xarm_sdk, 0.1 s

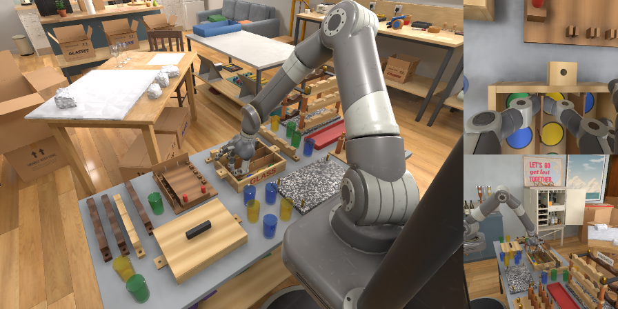R 592 -1 67, 15 24 -96, 99 -5 15, 0, tips 0 -11 175, 30 98 175, 0 9 177, -30 95 176. Base. Camera -80 447 784, 66 -43 -62, -56 -82 -3
arm.set_servo_cartesian([591.7, -1.2, 66.5, 171.4, -14.2, 89.3])
arm.set_gripper_position(0)
arm.move_thumb(0.0, -10.9, 175.2)
arm.move_index(30.3, 98.1, 175.5)
arm.move_middle(0.0, 9.1, 177.4)
arm.move_ring(-30.3, 95.4, 175.9)
base.move(0.0, 0.0, 0.0)

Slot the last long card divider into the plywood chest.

arm.set_servo_cartesian([591.8, -1.2, 62.7, 171.3, -14.2, 89.3])
arm.set_gripper_position(1)
arm.move_thumb(0.0, 5.5, 167.5)
arm.move_index(30.3, 98.0, 175.5)
arm.move_middle(0.0, -14.8, 164.7)
arm.move_ring(-30.3, 96.3, 175.7)
